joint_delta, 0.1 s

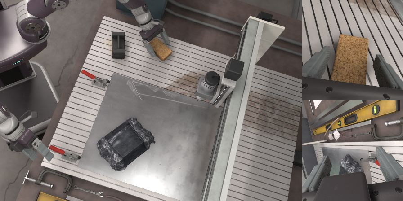R joints -19 -2 64 62 22 8 49, 589 8 190, 69 29 -66, -47 -52 -72, 94. L joints 78 46 21 78 -98 -38 -130, 309 686 32, 67 23 -71, 31 -95 -1, 88. Torso joints 632. Camera 973 83 1563, -27 26 -93, 47 88 11

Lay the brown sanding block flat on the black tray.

L500502505498509502490500
